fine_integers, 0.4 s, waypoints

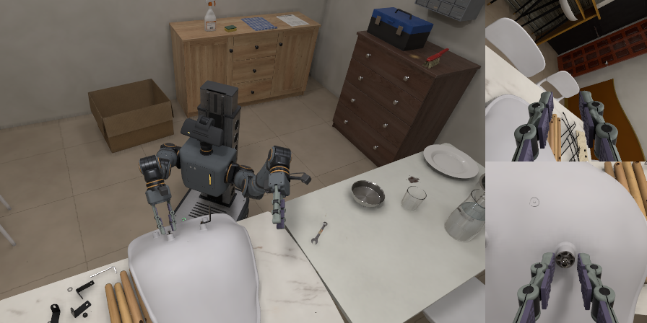R 630 123 149, 51 53 -68, 77 -63 8, 27. L 599 495 343, 93 27 -25, 33 -33 88, 30. Camera 1198 553 1091, -71 -22 -67, -35 94 6
63002,12300,14933,-23768,-11756,-10908,2668,59930,49497,34277,16130,14133,15096,3034

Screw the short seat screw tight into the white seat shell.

63009,12357,14929,-18313,-23110,-12810,3018,59969,49485,34305,16127,14133,15094,3034
